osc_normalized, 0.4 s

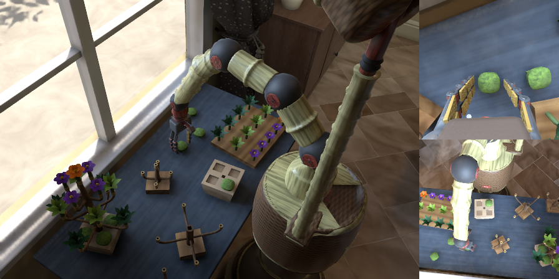R 654 -65 32, -1 1 -100, -21 -98 -1, 74. Base. Camera -83 839 1390, 36 -56 -75, -82 -56 3

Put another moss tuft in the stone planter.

[0.000, 0.000, 0.000, 0.000, 0.000, 0.000, 0.24, 0.000, 0.000, 0.000]
